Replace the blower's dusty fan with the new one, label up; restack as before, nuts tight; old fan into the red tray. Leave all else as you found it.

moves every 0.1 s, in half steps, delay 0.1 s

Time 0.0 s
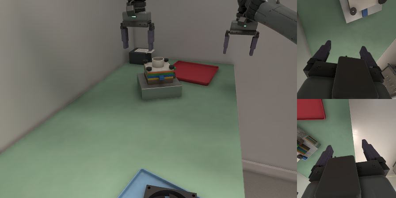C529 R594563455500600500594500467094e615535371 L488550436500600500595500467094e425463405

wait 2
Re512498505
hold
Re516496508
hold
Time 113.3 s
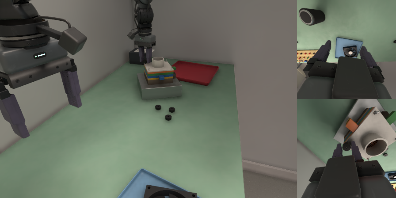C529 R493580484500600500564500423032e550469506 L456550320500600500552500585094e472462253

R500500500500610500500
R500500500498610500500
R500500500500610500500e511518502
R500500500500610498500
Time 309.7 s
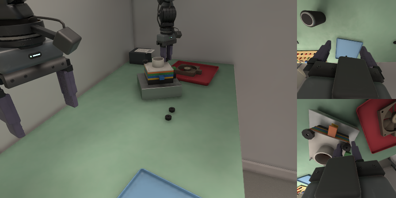C529 R519580489500600500574500567032e582479511 L454550321500600500552500585094e470463253

R500498500500474500500e494492501
R500498500500428500500
R498500500500400500500
R500500500500392500500
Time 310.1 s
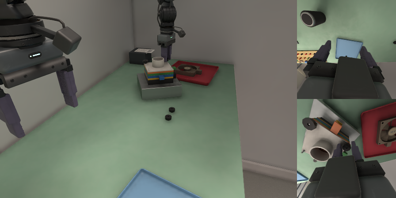C529 R520580489500600500536500593032e581478511 L454550321500600500552500585094e470462253

R498500500500390500500e493486504
R500500500500390500500
R500500500500390500500
R502500500500390500500
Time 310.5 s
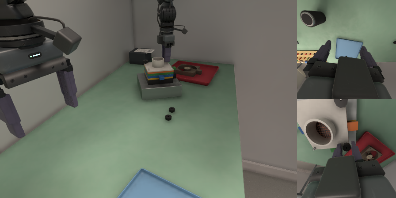C529 R519580489500600500445500584032e580476512 L454550321500600500552500585094e470463253

R500500500500390500500
R498500500500390502500e492486502
R500500500500390502500
R500498500502390500500
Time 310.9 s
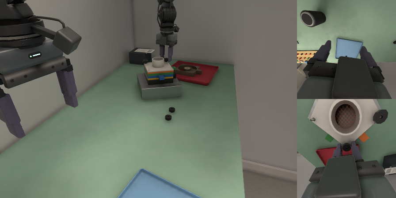C529 R519580489499600500403499524032e579473512 L454550321500600500552500585094e470462253

R502500500502390500500
R500500500500390500500e492488502
R500500500500390500500
R498500500500390500500
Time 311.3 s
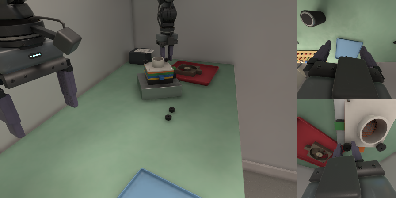C529 R519580489500600500424500435032e577471512 L454550321500600500552500585094e470463253

R500500500500392500500
R500500500500390500500e492486502
R500500500500390500500
R500500500500390500500
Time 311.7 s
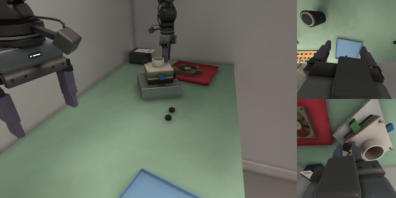C529 R519580489500600500487500401032e576469513 L454550321500600500552500585094e470462253

R502500500500390500500e490486500
R500500500500390500500
R498500500500390500500
R500500500500390500500
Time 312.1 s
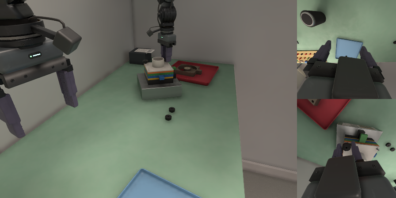C529 R519580489500600500566500425032e574466513 L454550321500600500552500585094e470462253

R500500500500392500500e488482501
R500500500500390500500
R500500500500414500500
R500500500500460500500
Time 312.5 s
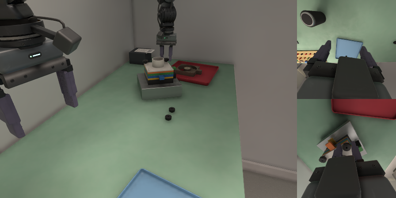C529 R519580489500600500600500492032e571463513 L454550321500600500552500585094e470462253

hold
hold
R500500500500502500486
hold
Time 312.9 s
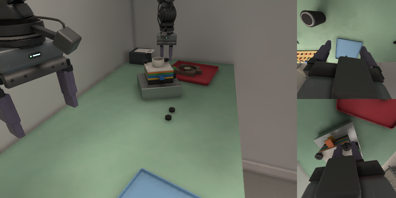C529 R519580489500600500600500496031e571463513 L454550321500600500552500585094e470462253

hold
hold
R500500500500508500500
R500500500500546500500
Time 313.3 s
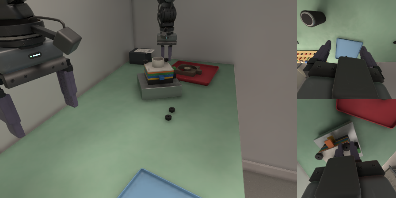C529 R519580489500600500600500493024e571463513 L454550321500600500552500585094e470462253

R500500500500588500490
R500500500500606500500
R500500500500610500500e508510500
R500500500500610500500
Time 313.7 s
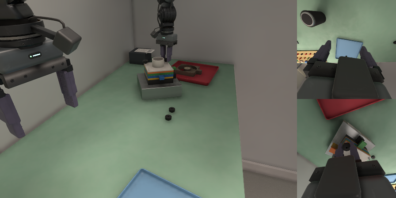C529 R519580489500600500568500427024e573466513 L454550321500600500552500585094e470462253

R500500500500610500500
R500500500500610500500
R500500500500610500500e508508500
R500500500500610500500
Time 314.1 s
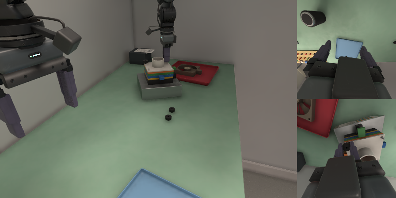C529 R519580489500600500491500400024e575469513 L454550321500600500552500585094e470462253

R502500500500610500500
R502500500500610500500
R502500500500610500500e504506499
R500500500500610500500
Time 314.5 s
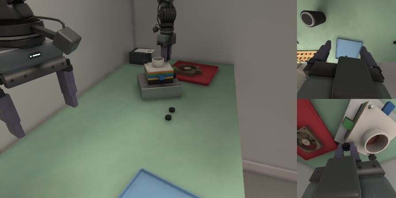C529 R519580489500600500419500441024e577471512 L454550321500600500552500585094e470462253

R500500500500610500500
R500500500500610500500
R500500500500610500500
R500500500500610500500e508506500
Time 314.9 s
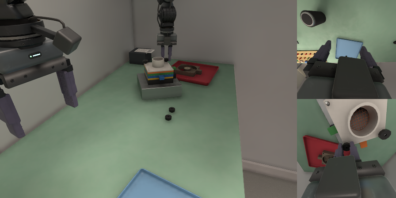C529 R519580489500600500402500521024e579474512 L454550321500600500552500585094e470462253

R500498500500610500500
R500498500500610500500
R500498500500610500500
R500498500500610500500e504504499
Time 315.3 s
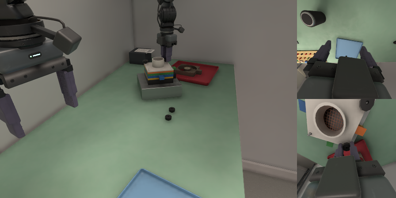C529 R519580489500600500451500587024e580476512 L454550321500600500552500585094e470462253

R500498500500610500500
R500498500500610500500
R500498500500610500500
R500498500500610500500e504504499
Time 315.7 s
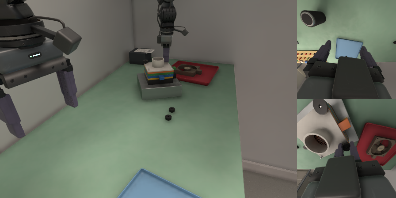C529 R519580489500600500533500594024e581478511 L454550321500600500552500585094e470462253

R500498500500602500500
R500498500500562500500
R500498500500520500500
hold
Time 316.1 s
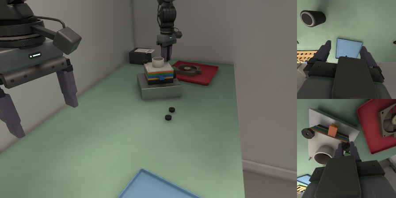C529 R519580489500600500573500568024e582479511 L454550321500600500552500585094e470462253

R500498500500500500500
R500498500500500500510
R500498500500500500508
hold
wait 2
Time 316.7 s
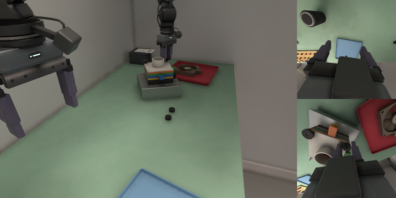C529 R519580489500600500574500568034e582479511 L454550321500600500552500585094e470462253

hold
R500500500500492500500
R500500500500452500500
R500500500500410500500
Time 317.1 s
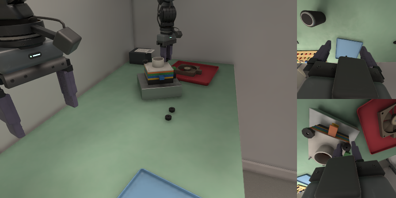C529 R519580489500600500562500579032e582479511 L454550321500600500552500585094e470462253

R500500500500394500500e495488503
R500500500500390500500
R500500500500388500500
R500500500500388500500
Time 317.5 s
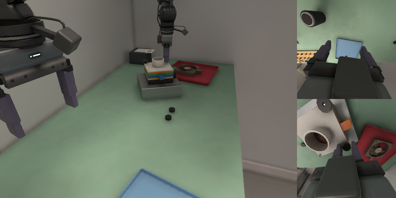C529 R519580489500600500473500596032e581477511 L454550321500600500552500585094e470462253

R500500500500388500500e492490502
R500500500500388500500
R500500500500390500500
R500500500500388500500e490486502
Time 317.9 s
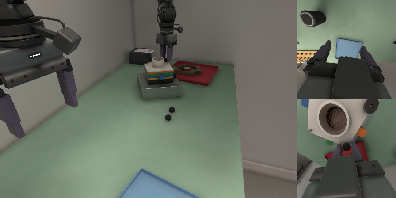C529 R519580489500600500414500552032e579475512 L454550321500600500552500585094e470462253

R500500500500388500500
R500500500500390502500
R500500498500390502500
R500500500500388500500e490484502
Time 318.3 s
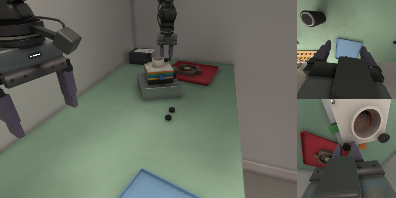C529 R519580489499600500405499469032e578472512 L454550321500600500552500585094e470463253

R498500500500388500500
R499498502502388500500
R502500500502390500500
R502500500500390500500
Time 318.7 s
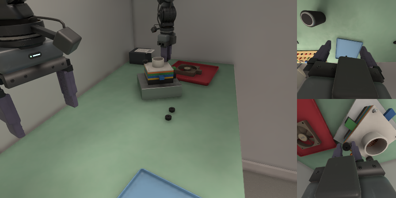C529 R519580489500600500461500408032e576470513 L454550321500600500552500585094e470462253

R500500500500388500500e494488501
R500500500500388500500
R500500500500388500500e488484501
R500500500500396500500
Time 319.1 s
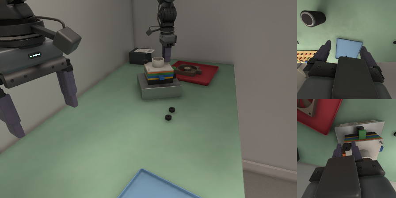C529 R519580489500600500544500410032e574467513 L454551321500600500552500585094e470463253

R498498500500436500500
R500500500
R500500500500498500500
hold
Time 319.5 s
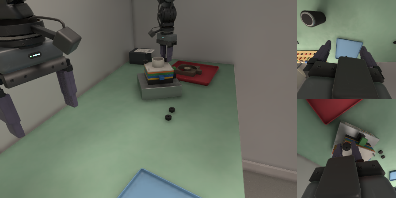C529 R519580489500600500568500427032e574466513 L454550321500600500552500585094e471463253

R500500500500500500486
hold
hold
hold
hold
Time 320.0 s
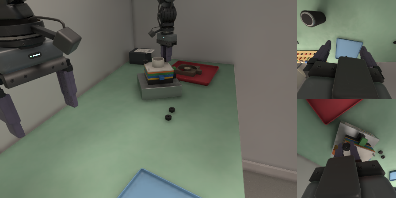C529 R519580489500600500568500427024e574466513 L454550321500600500552500585094e470463253

hold
R500500500500508500500
R500500500500548500490
R500500500500590500500
R500500500500608500500
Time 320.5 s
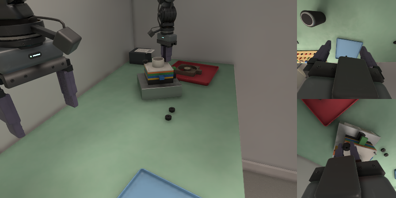C529 R519580489500600500538500407024e575467513 L454550321500600500552500585094e470463253

R500500500500610500500e504508499
R500500500498612500500
R500500500498612500500
R500500500500612500500
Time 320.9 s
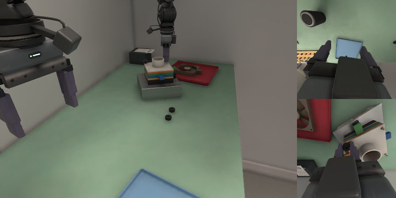C529 R519580489500600500455500411024e576470512 L454550321500600500552500585094e470463253

R500500500500612500500e508508500
R500500500500612500500
R500500500500610502500
R500500500500610502500
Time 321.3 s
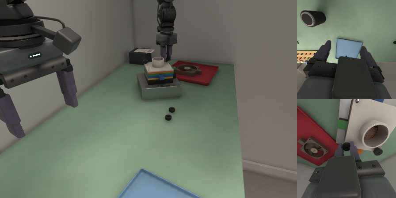C529 R519580489500600500403500476024e578473512 L454550321500600500552500585094e470463253

R500500500500612502500e506506499
R500500500500612502500
R500500500500610502500
R500500500500612502500
